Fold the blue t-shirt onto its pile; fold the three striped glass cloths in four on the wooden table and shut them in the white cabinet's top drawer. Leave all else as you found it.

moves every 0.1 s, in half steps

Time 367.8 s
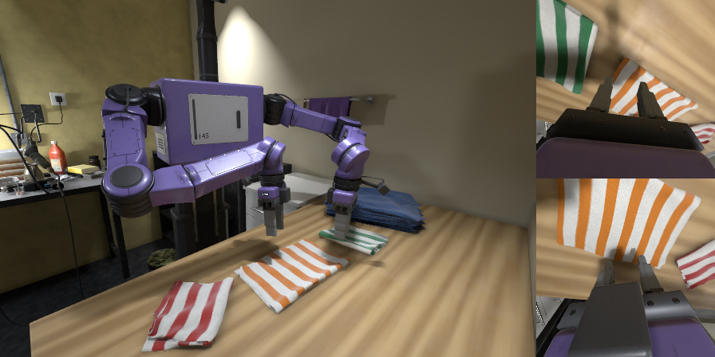C516 R507583405507599488457492410044e430541372 L552583401498600500451499413044e572517484

R586522566501546498500e594500565 L510522497499540509500
R591526569501546498500e593500576 L508526499497540508500
R593530573500546497500e591496587 L506530499497540508500
R591530575501544496500e586494593 L504532501498536506500
R578526566501536496500e570490584 L503528502498530506500
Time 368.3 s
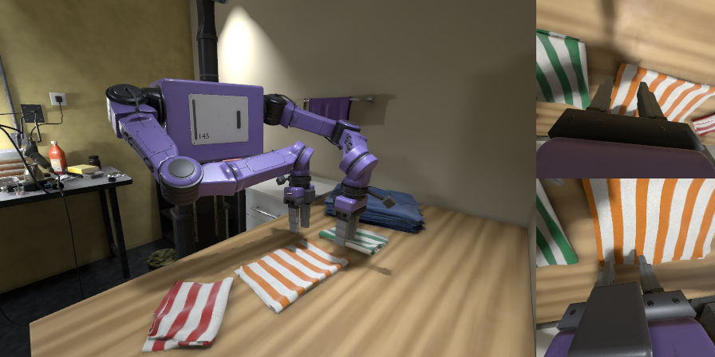C516 R526589419502599486429492430044e451540388 L553589400492600501428495431044e571521483

R560522550501528496500e552490569 L502522504499524504500
R534514529
R514508515
R502504504500502497500
R497502500 L497500500500500500500
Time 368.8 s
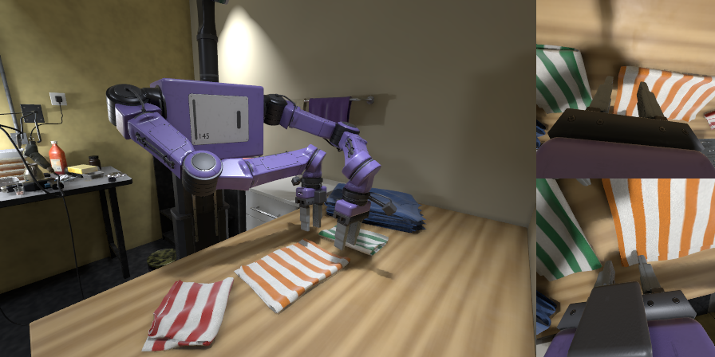C516 R535591426502599486421493439044e458538397 L554591400490600501421493439044e571522483

hold
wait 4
R497500500
L498500503
hold
hold
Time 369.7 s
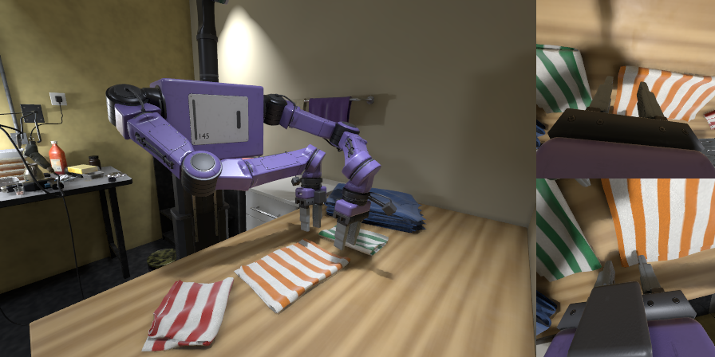C516 R534591426502599486421493439044e457539397 L554591400490600501421493439044e571522483

hold
R497506500 L496506502
R496514502 L496514502
R496526502501500498500 L495526504
R496534502 L494534505501502498500
R496540499e493514507 L494540505
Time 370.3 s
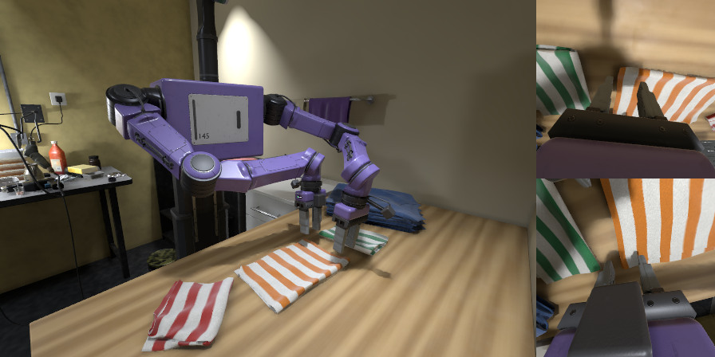C516 R534595426503599486421494439044e457539397 L553595401490600502421493439044e570523483

R494542501501502498500 L494542505
R494542501 L496542502500500497500
R498538503 L496540502
R498532503 L496534502e488522486
R499524502 L498526503
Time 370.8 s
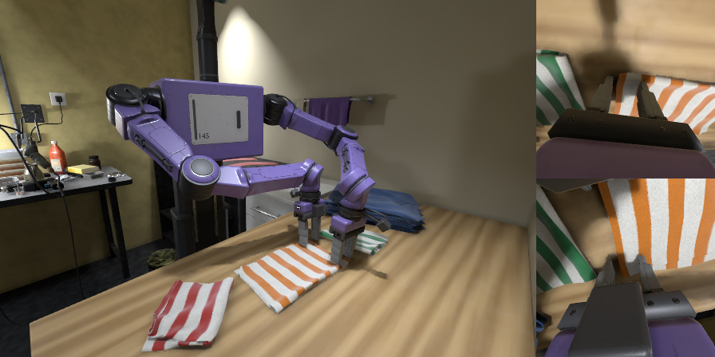C516 R534603426503599487420494440044e456542399 L553603401492600502420495440044e569527482

R497516500 L500516503500500500500
R497508500
hold
hold
hold
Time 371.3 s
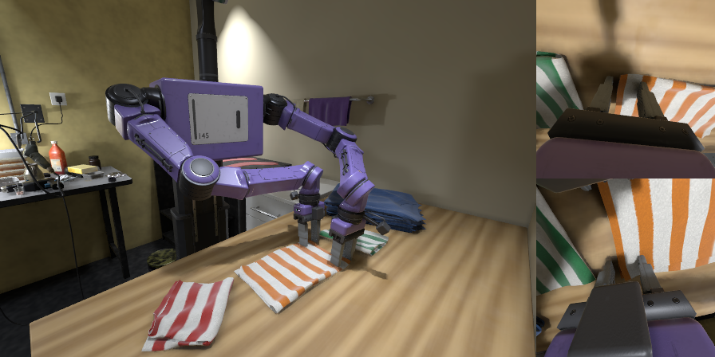C516 R534605426503599487420495440044e456542399 L553604401492600503420495440044e568528482

R497504500500500500497 L499504502500500500497
hold
R497504500500500500497 L497504500499500502497
hold
R497504500500500500497 L497504500499500502497
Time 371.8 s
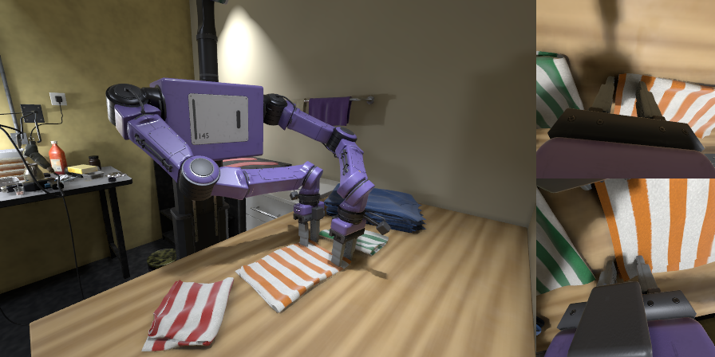C516 R534605426503599487420495440035e455542399 L553605401492600502420495440037e568528482

hold
R498504499500500500497 L496504499499500502497
hold
R500504500500500500497 L496504499499500502497
hold
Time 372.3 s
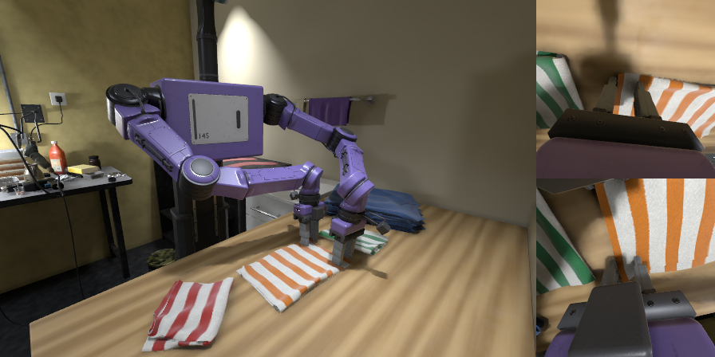C516 R534605426503599487420494440030e455542399 L553605401492600502421495439033e568528482

R499504502500500500497 L497504500502500501497
hold
R499504502501500498497 L499504502500500500497
hold
R499504502501500498497 L499504502500500500497
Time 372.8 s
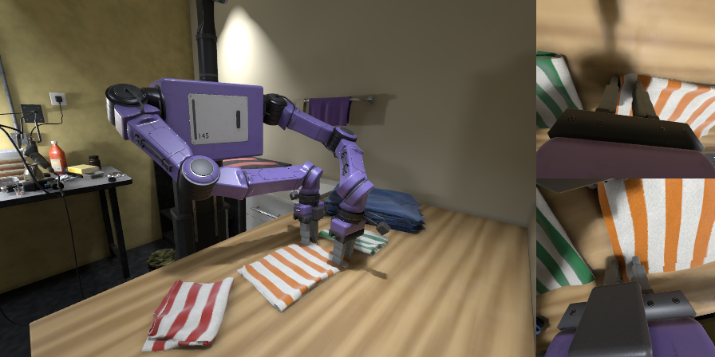C516 R534605426503599487420495440022e455542399 L553605401492600502421495440025e568528482

hold
R500504500500500500497 L500504503502500501497
L500504503
R499504502500500500497 L500504503500500500497
hold
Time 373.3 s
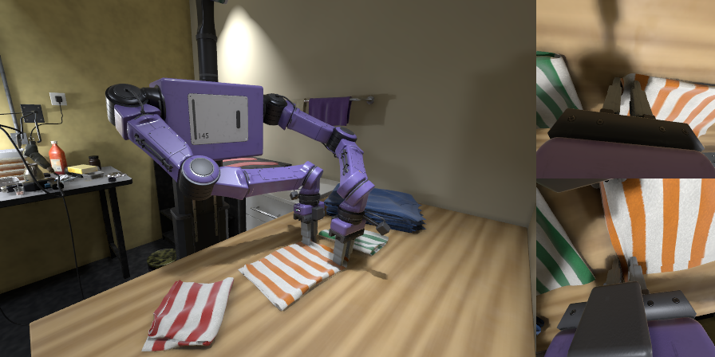C516 R534605426503599487420495440017e456542399 L552604401492600503420495440020e568528481

R499504502500500500497 L500504503500500500497
hold
R499504502500500500497 L500504503500500500497
hold
R499504502500500500497 L500504503500500500497
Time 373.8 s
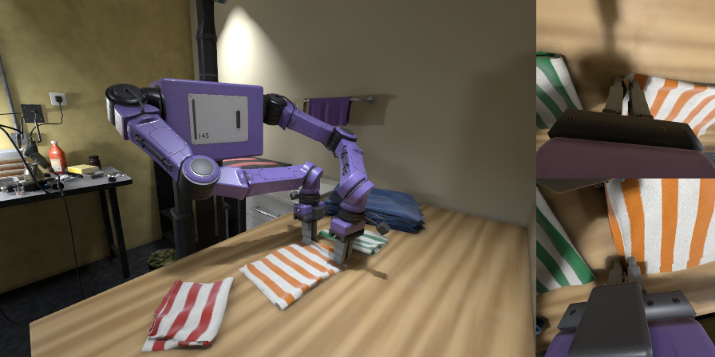C516 R534605426503599487420494440012e456542399 L552604401492600502420495440015e568528482

hold
L500504503500500500497
hold
R499504502501500498497 L500504503501500498497
R499504502501500498507
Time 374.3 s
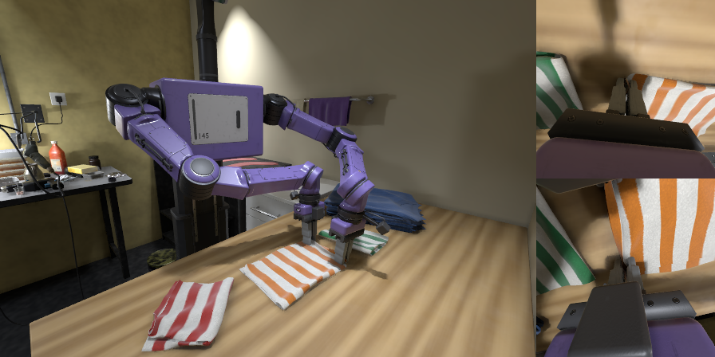C516 R534605426503599487420494440011e456542399 L553604401492600502420495440009e568528482

R499504502501500498507 L500504503500500500497
hold
hold
hold
L499506502503500500497
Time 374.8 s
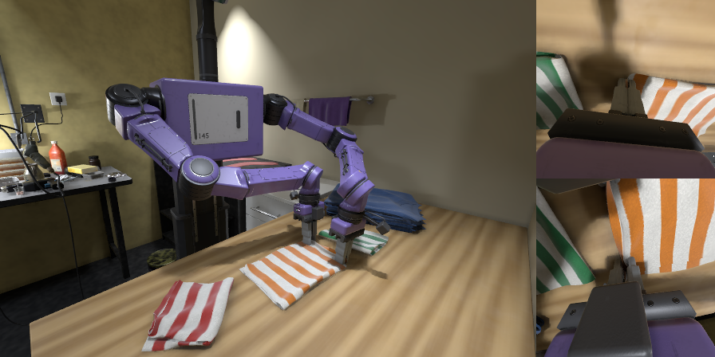C516 R534604426504599487420495440011e455542398 L553604401492600502420494440003e568527482

hold
hold
L500506503500500500500
hold
L500506503500500500507
R499504502500500500490 L499504502500500500490
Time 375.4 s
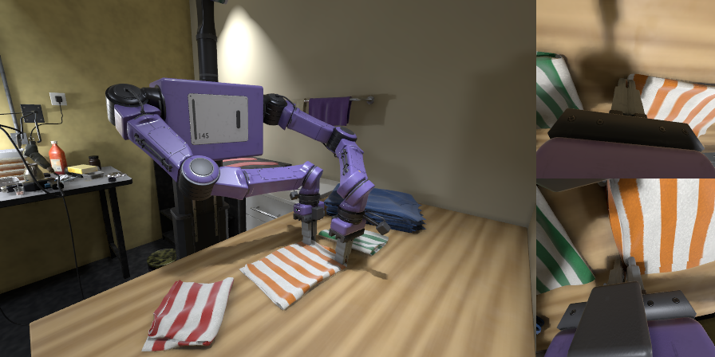C516 R534604426504599487420495440011e455542398 L553604401492600502420495440003e568527481

hold
L499502502
hold
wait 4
R497494500 L499494502
R494486498501500498500 L496486499501500498500
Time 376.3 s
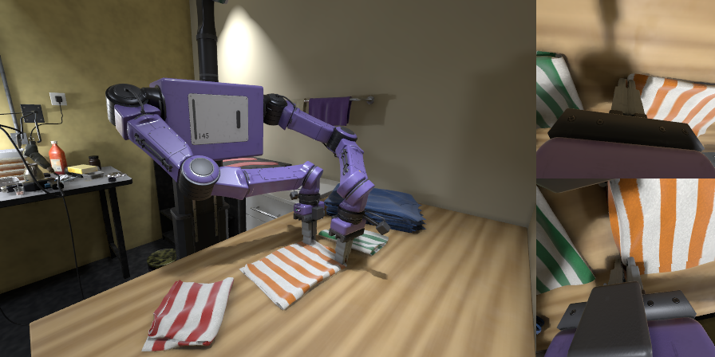C516 R534604426503599487420495440009e455542398 L553604401492600503420495440003e568527481

R491472496 L493472495
R487462494502500497500 L489464492502500497500
R484456491502500497500 L485456490503500495500e497490476
R481456489503500495500 L483456490e495494472
R479458488 L480456486503500495500
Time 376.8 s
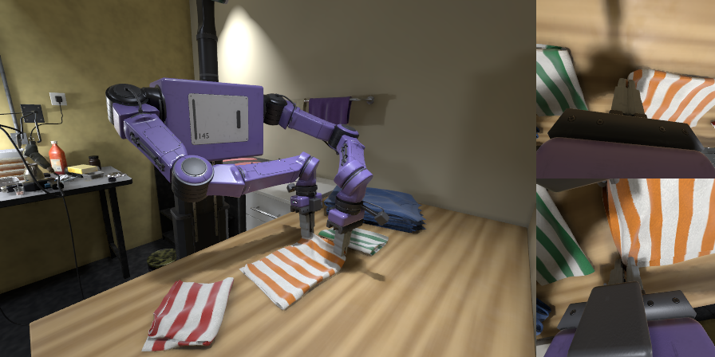C516 R532597424506599489420498439009e453541393 L551597399494600504420498440003e569525479

R479462488504500498500 L480462486
R482468487 L482468487502500497500
R484478488503500500500 L485476490502500497500
R489486495501500498500 L489486495
hold
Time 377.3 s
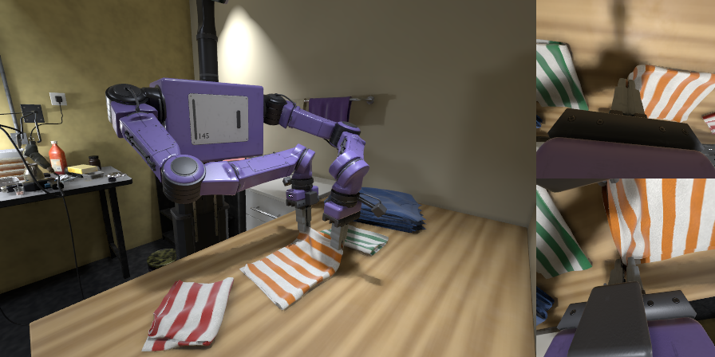C516 R528590421508599491420501439009e450539387 L547590397496600506420501440003e569522475

hold
hold
hold
hold
R491494496e492506497 L492492497
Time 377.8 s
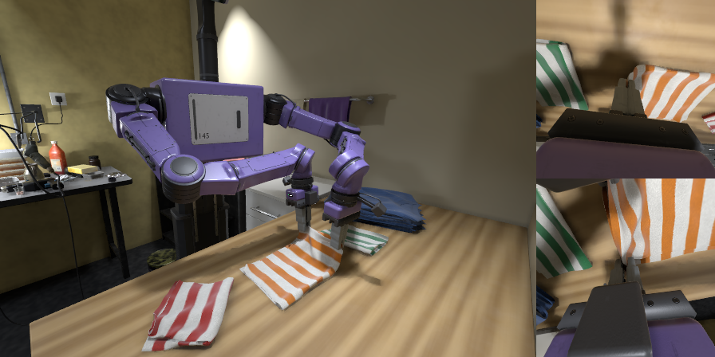C516 R528590421508599491420501439009e450539386 L547590396496600506420501440003e569522475

R483484490501500498500 L485484490501500498500
R471472479502500497500 L473472479502500497500
R461466472503500495500 L462466471505500493500
R454466465505500493500e453498452 L452464464505500493500e476488437
R451470462506500495500e446502454 L449468461505500493500e472490433
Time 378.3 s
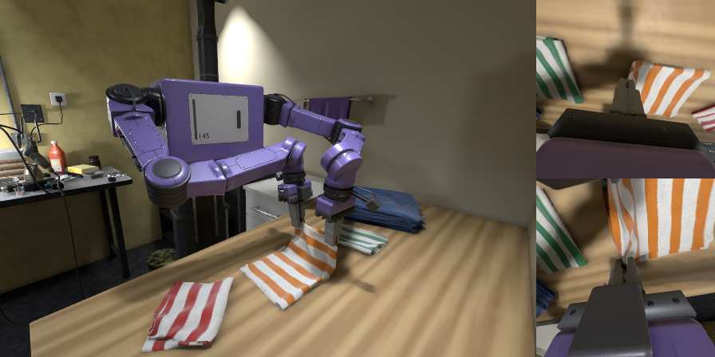C516 R522584416512599493421505439009e444539380 L541584391499600509420505440003e567519468

R446474462505500496500e443504457 L447474460505500493500e467494432
R446480462503500495500e440502460 L449478458505500493500e464492430
R446486459503500495500e436502462 L449486458505500493500e458494431
R444494458503500495500e431506466 L447492457503500492500e454496430
R444502458505500496500e428508471 L444502458503500492500e450500432
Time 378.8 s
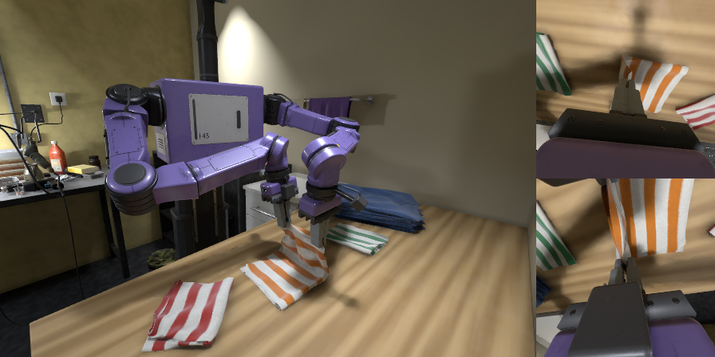C516 R511580407516599496421511440009e430540371 L530580382504599512421510440003e560517455

R444510458505500496500e424510475 L444508458503500492500e444502433
R446516459503500495500e422510481 L447512457505500493500e439506437
R446520459503500495500e422510486 L449518458505500493500
R448528463503500495500e420512492 L449526461503500495500
R451532465505500493500e424512497 L452532464502500494500
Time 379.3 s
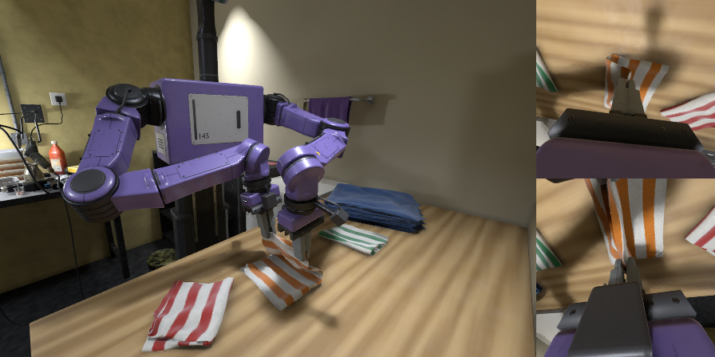C516 R500584398520598499421516440009e413542367 L519584373508598516421516440003e549518443

R461532472e438510500 L461532472502500494500
R471528479502500497500e454508502 L472528480
R483518490501500498500 L484518491
R492510497
hold
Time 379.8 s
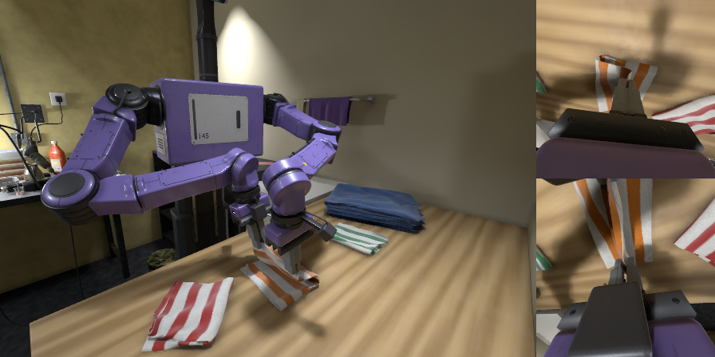C516 R495588394522598501422518440009e403544367 L514588369510598517422518440003e541520437

hold
hold
L499500502
R497502500
R496506499501500498500 L494504498501500498500
R492512497502502497500 L489510495502502497500
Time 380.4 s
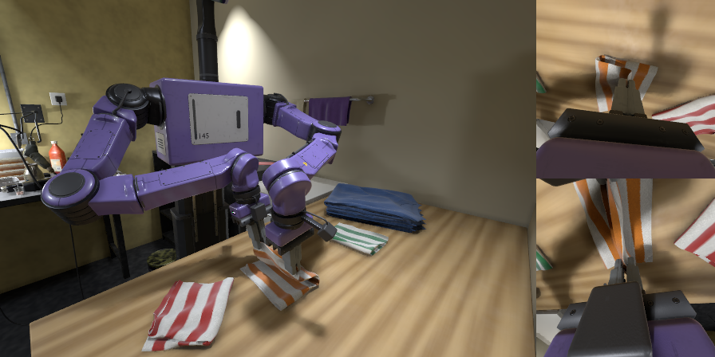C516 R495588394522598501422518440009e403544367 L514588369510598517422518440003e540520437

R487520494503502495500 L484518488503504495500
R482526487503504495500 L479526485505504493500
R480532486505504493500 L479532485503504492500
R481536489505504493500 L481536489503504492500
R484540491e471512514 L484540491502502494500
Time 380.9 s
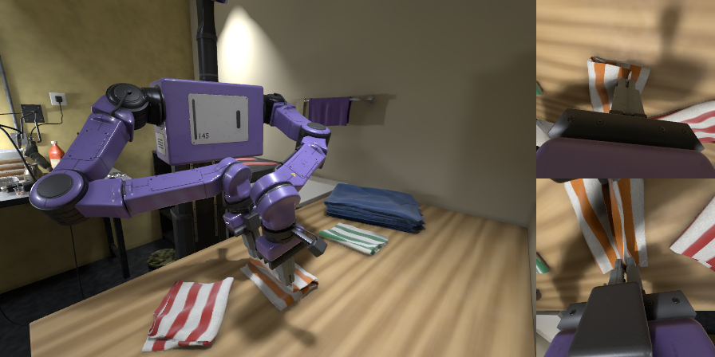C516 R492593391526596504421523443009e396544368 L510594365515597520421524443003e531522433

R487542494502502497500 L486540495
R491538496502500497500 L490534497501500496500
R492530497 L493528500
R493518500
hold
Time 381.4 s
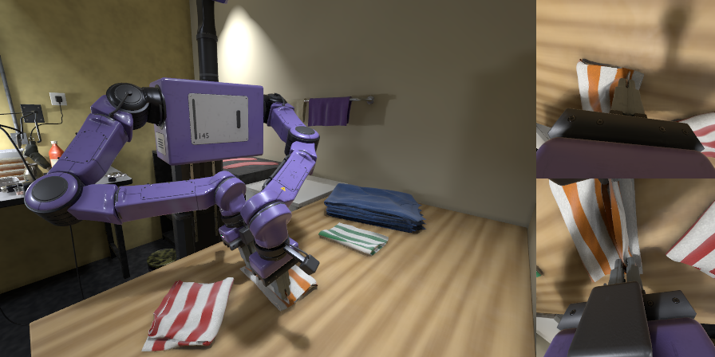C516 R490600390528596505422526444009e392546370 L508600364517596521422526444003e523524431

R498504503
L501500506
hold
hold
R498494503 L498492506
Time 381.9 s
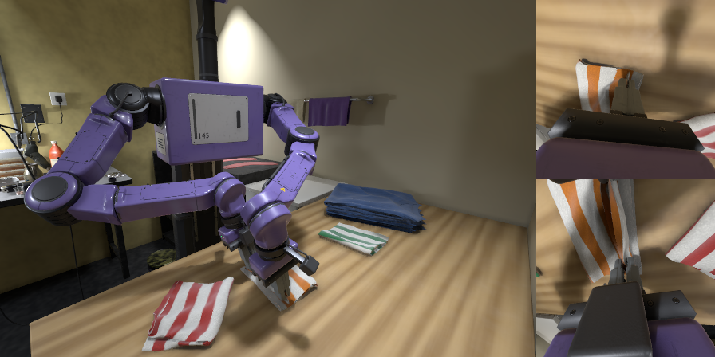C516 R490601390528596505422526444009e392546370 L508601364517596521422526444003e523524431

R498484506 L500482507
R502472511499500502500 L502470511499500502500
R507464515e523498492 L507462515e525494506
R515464520e533500494 L513462519
R520470524499500502500e538504498 L519468521499500502500
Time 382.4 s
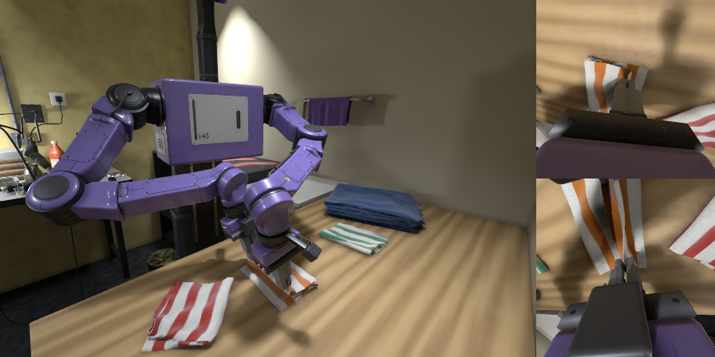C516 R492594392528596504421525444009e394545369 L510595366516597520421525443003e529523432

R519488521 L519488518
R511508515500500500500 L514506515501500498500
R503528507 L504526508
R494540501502500497500 L497536500
R492540497 L492538497501500498500
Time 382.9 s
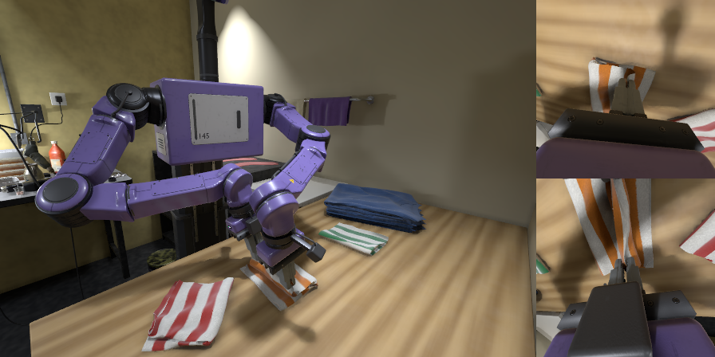C516 R494596394528596504421525444009e397547370 L512597368517596521422526444003e532523434

R492534497501500498500e490510510 L494532498
R494520501 L496518502
R496512502
hold
hold
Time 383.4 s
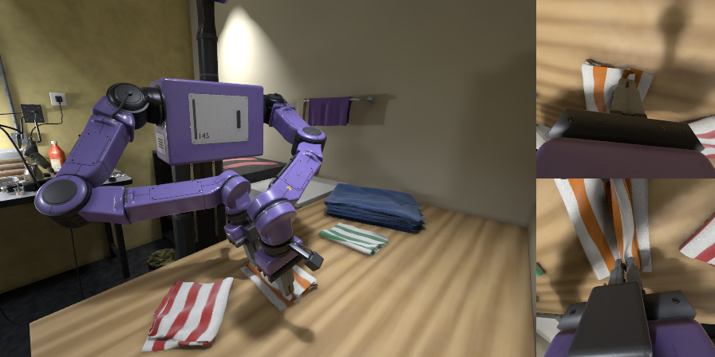C516 R493600394528596505421526444009e395548371 L511601367517596521422526444003e529525433

hold
hold
hold
R497496500 L498496503
R494492498499500502500 L496490499499500502500
R487488494498500503500 L489486495498500503500
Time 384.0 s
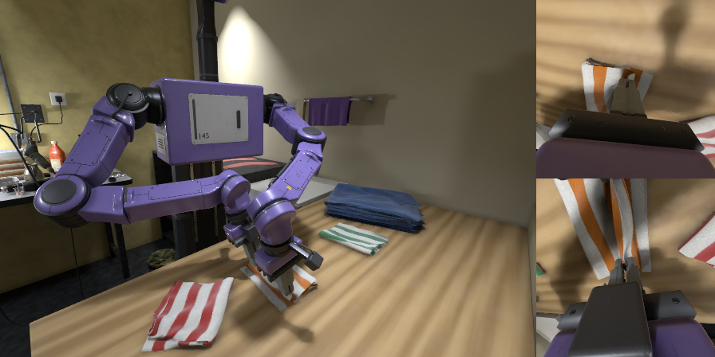C516 R493600393528596505421526444009e395548371 L511600367517596521422526444003e529525433

R481490489497500505500 L483488490497500505500
R480496490 L480496490
R483504493498500503500 L483502493
R490508497 L490504497497500500500
hold
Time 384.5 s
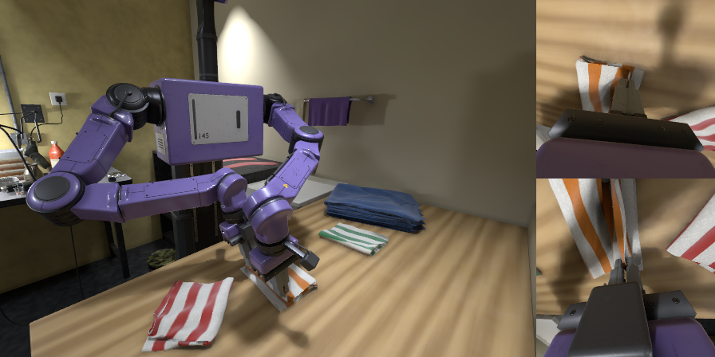C516 R490599391526597503421523443009e393546370 L508599365515597520421523443003e526524432

hold
hold
hold
R496500502500500500515 L499500504500500500519
R496500502500500500512
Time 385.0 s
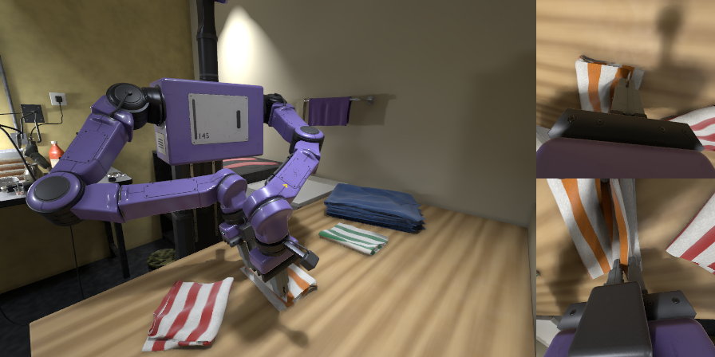C516 R490599391526597503421523443025e393546370 L508599365514597519421523443010e527524432

hold
hold
hold
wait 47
L498500503
R492500497 L493498500
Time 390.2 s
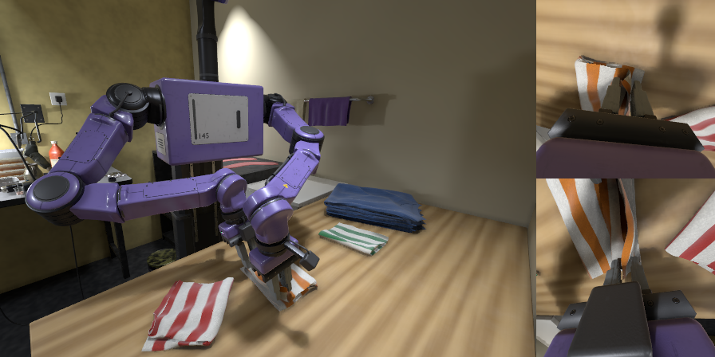C516 R489599391526597503421523443021e393546370 L508599365514597519421523443022e527524432

R484498491499500502500 L488494496498500503500
R474488484497500505500e492492494 L485484494494500508500e496502499
R473478483493500510500 L485472494491500513500e515500506
R479462488491500513500 L494460498488500516500e535496510
R489454495491500513500 L502454504488500516500e546490515
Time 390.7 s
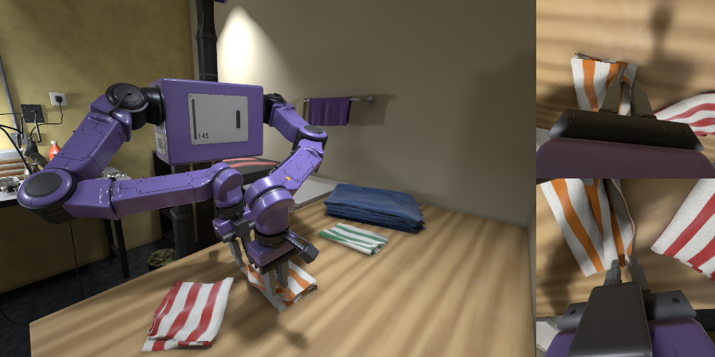C516 R485596388521598500420518443021e391544368 L505596363508599515420516442022e530524433

R496454499492500511500 L509456509491500513500e544490517
R499464502494500508500 L507466510493500510500
R499478502 L504480508
R499490502498500503500 L501490506
hold
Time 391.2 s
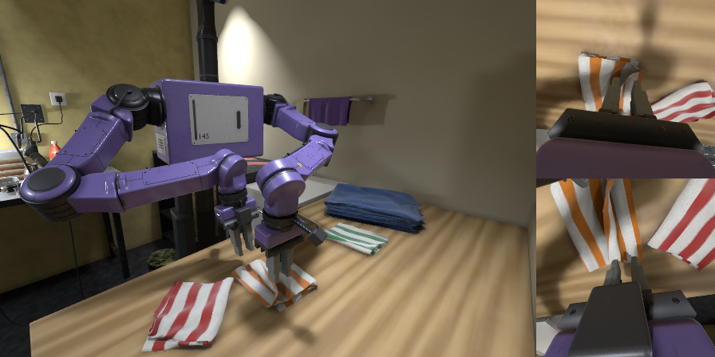C516 R485589388516599496419511442021e395541365 L506589364502600510419507442022e538522436

hold
R499502502
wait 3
L499502504
R499502504
hold
hold
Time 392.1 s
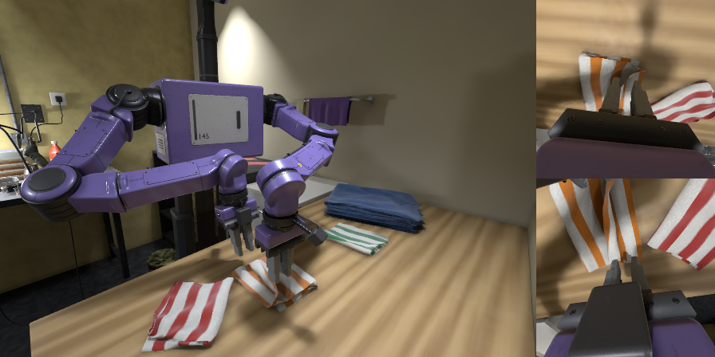C516 R485589388515599496419510442021e396541365 L507589364502599510419507442022e538522436

R499502502
hold
R503502502501500498484
R511502505
R523502512502500497500
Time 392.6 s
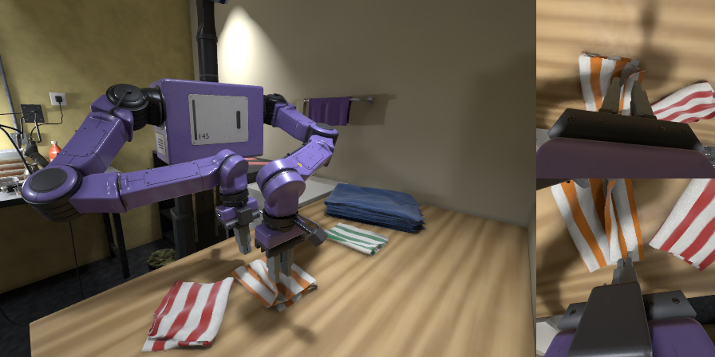C516 R486589388516599497419511442001e396541365 L507589364502599510419507442022e538522436

R536504516503500495500
R545508520505500493500e535518513
R547514521506500492500
R547518524507500490500
R544522521505500489500
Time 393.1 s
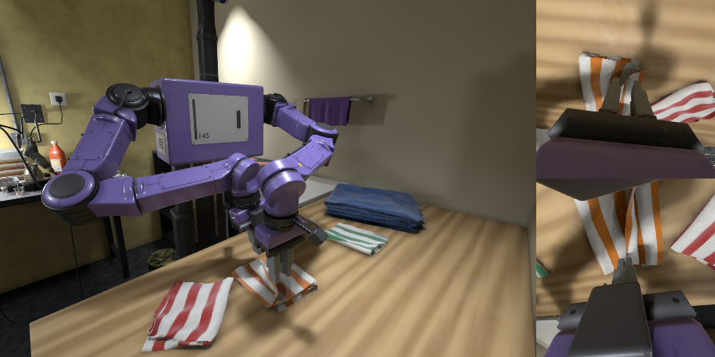C516 R495591392521598501420517443001e403544368 L507589364502599510419507442022e538522436

R539528521506500487500
R535536520506500487500e510524520
R524542515508500489500e501526523
R513546509507500490500
R495540497
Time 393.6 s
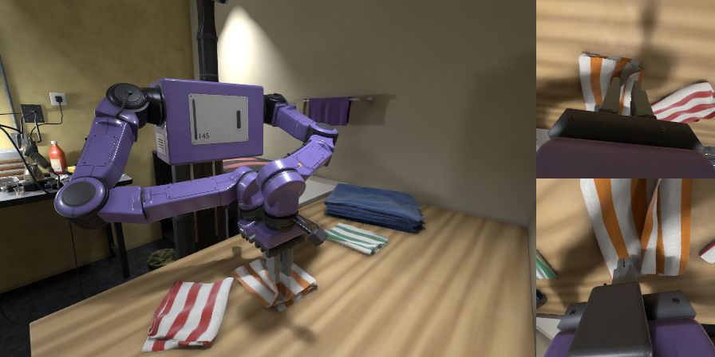C516 R502598395528596505421526444001e404549372 L507589364502599510419507442022e538522436

R477526484500500497500
R463512476497500500500
R456504471e464490492
R454502472498500503500e464488492
R455502470497500505500e466488493
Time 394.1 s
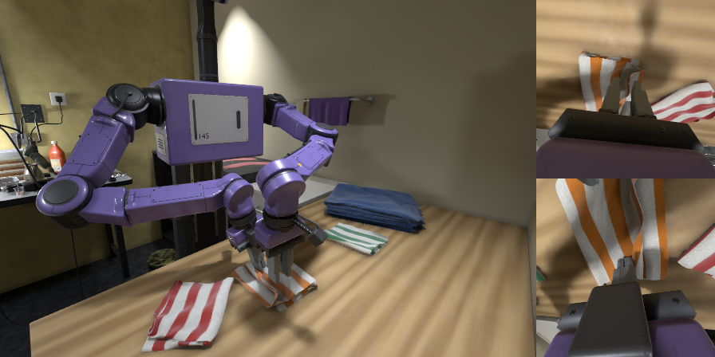C516 R494601389528596504421525444001e397548371 L507589364502599510419507442022e538522436

R455502470497500505500e470484491
R455506470495500507500e471484492
R455506470495500507500e473484493
R455506470494500508500e476484493
R458498473494500508500e481484492
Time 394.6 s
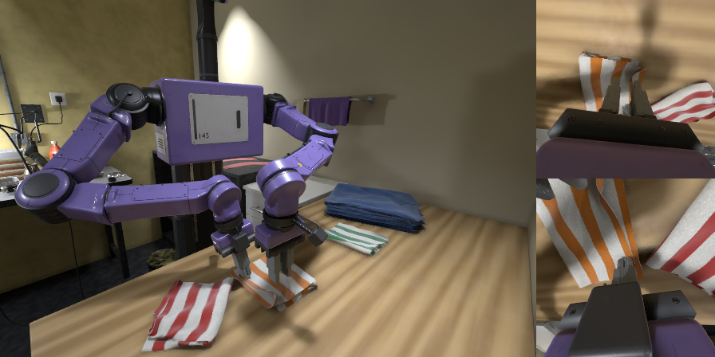C516 R486602383524597502420520443001e389544369 L507589364502599510419507442022e538522436

R463486479493500510500e491484489
R473470486492500511500e502484487
R482460494493500510500e510484485
R488458499494500508500e515486486
R494462501497500505500
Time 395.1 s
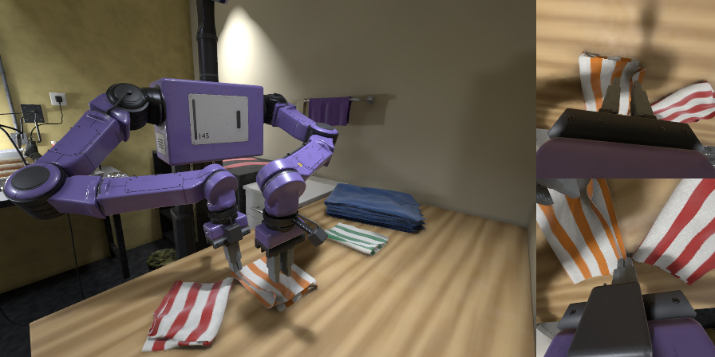C516 R480595380517598497419512442001e387541367 L507589364502599510419507442022e538522436

R496474502
R499486502499500502500
hold
hold
hold
R498502506502504501533 L494502498498500499522
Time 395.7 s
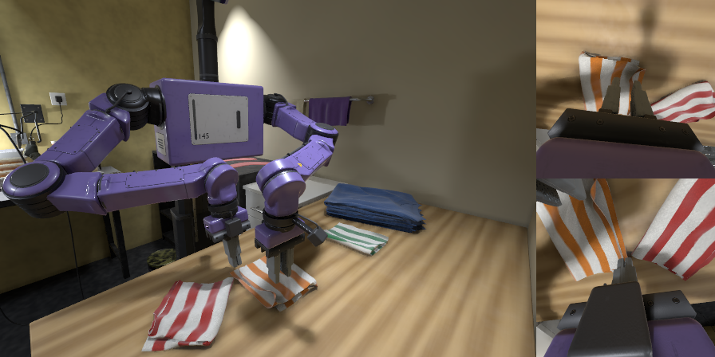C516 R480593380516599496419511442001e388539366 L507589364502599510419507442022e538522436

R498502513502510501500 L489506495500500497500
R496502519503520502500 L481510489499500494500
R497502522505528503500 L478516487500502493500
R498504520505534503500e518510503 L478520487500502493500
R500506520505534503500e518514506 L483526490500502493500
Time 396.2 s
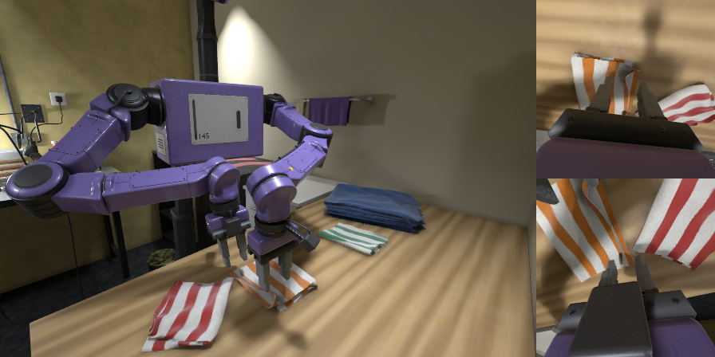C516 R480593383514599497411511455034e390540366 L503591361505599510419510442044e532522433

R503510517503524502500 L489532495499500494500
R505516513 L494536498
R504526508502504501500 L496538502
R502532504 L498536503
R500530503 L498530503
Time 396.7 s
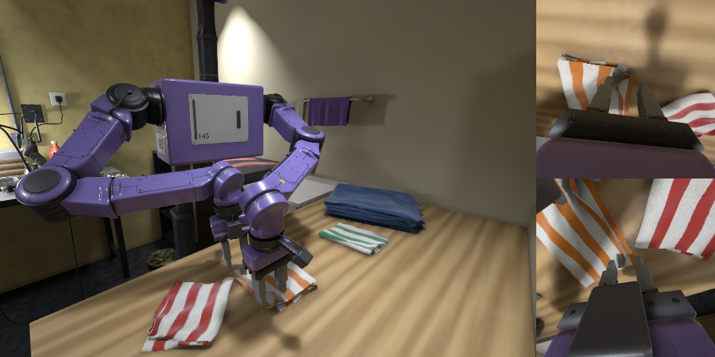C516 R481596385512599497407510465034e392542367 L502598360508599510419512442044e527524432

R499524502 L499522504
R499516502 L499512504
hold
hold
hold
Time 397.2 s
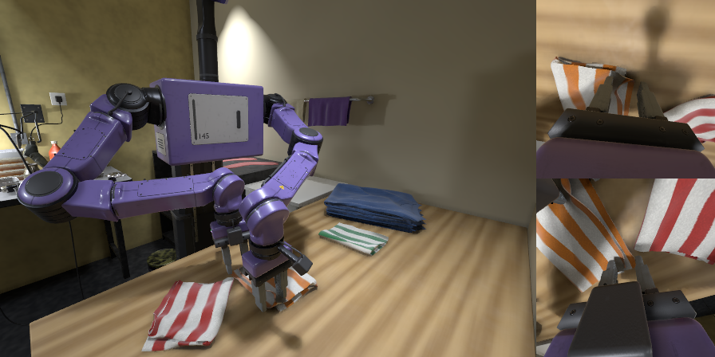C516 R481600385512599497407510465034e392543368 L502601360508599510419512442044e526525432

L496500502500500500490
R497504500 L493500500
R496508499 L490500497
R494512498 L488502496
R496514499 L490504497
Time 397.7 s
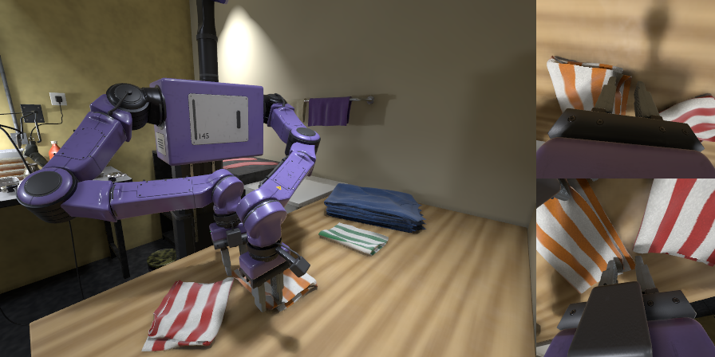C516 R480601385512599497407510465034e391543368 L501602359508599510419512442034e524525431

R497516500 L493508500
R499518502e501510508 L496512502e475512497
R499518502 L499514504
R499514502 L498512506
R498512503 L498510506
